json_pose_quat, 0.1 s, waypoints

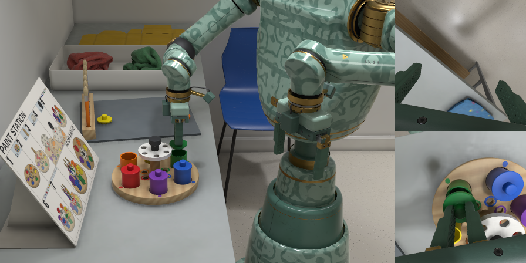R 413 -104 112, 1 0 -100, 45 89 1, 16. L 410 370 272, 1 0 -100, 0 100 0, 110. Base. Camera 1136 1109 843, -49 -75 -45, -84 54 1
{"right": {"position": [0.413, -0.104, 0.112], "rotation": [0.006, 0.229, 0.973, 0.002], "gripper": 0.016}, "left": {"position": [0.410, 0.370, 0.272], "rotation": [0.004, 0.000, 1.000, -0.002], "gripper": 0.110}, "base": [0.000, 0.000, 0.000]}

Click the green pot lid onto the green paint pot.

{"right": {"position": [0.413, -0.106, 0.108], "rotation": [0.005, 0.230, 0.973, 0.002], "gripper": 0.009}, "left": {"position": [0.410, 0.370, 0.271], "rotation": [0.000, 0.000, 1.000, -0.001]}, "base": [0.000, 0.000, 0.001]}
